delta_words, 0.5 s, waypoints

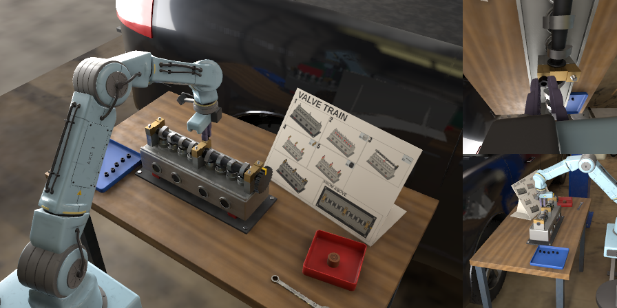R -73 834 1092, 1 100 0, -42 0 -91, 12. Base. Camera 1030, 0 64 77, 100 0 0

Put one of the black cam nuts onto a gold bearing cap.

R right 2 down 1 near 5 tipaway 1 cw 67 close 12 B500501500
